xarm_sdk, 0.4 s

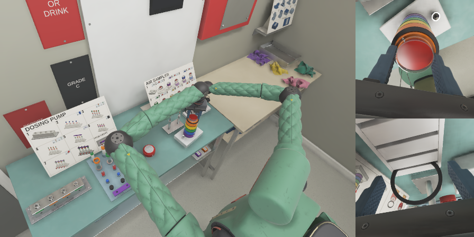R 783 -378 48, 2 57 -82, -100 4 0, 94. L 651 -255 205, 0 0 -100, -64 -77 0, 53. Base. Camera 129 460 1152, 44 -49 -75, -64 -76 12
right.set_servo_cartesian([782.8, -378.5, 48.1, 179.8, 35.0, -92.2])
right.set_gripper_position(725)
left.set_servo_cartesian([651.2, -255.4, 204.5, -179.9, -0.1, -40.0])
left.set_gripper_position(407)
base.move(0.0, 0.0, 0.0)

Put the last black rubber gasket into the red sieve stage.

right.set_servo_cartesian([782.3, -378.2, 47.9, 180.4, 35.0, -91.8])
right.set_gripper_position(555)
left.set_servo_cartesian([651.0, -255.7, 203.5, -179.9, 0.0, -40.0])
left.set_gripper_position(373)
base.move(-0.1, 0.0, 0.0)
